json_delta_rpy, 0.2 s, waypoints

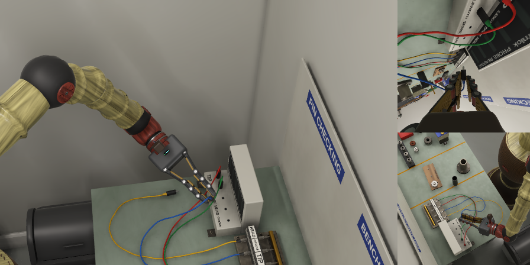R 674 139 149, 46 -83 -31, 84 30 45, 12. Camera 355 -683 1400, 22 62 -75, 95 -31 3

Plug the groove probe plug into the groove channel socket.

{"arm": {"position": {"x": 10.9, "y": -7.5, "z": -4.9}, "rotation": {"roll": -6.3, "pitch": 2.8, "yaw": 6.9}, "grip": 0.00}}
